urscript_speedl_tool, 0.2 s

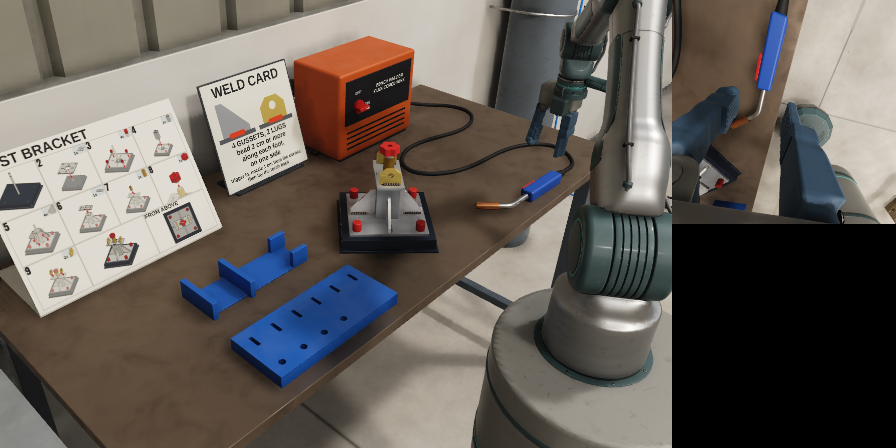R 507 667 1324, 0 100 2, 70 1 -71, 54. Base. Camera 1640, 1 55 83, 100 -1 0

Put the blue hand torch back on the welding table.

halt
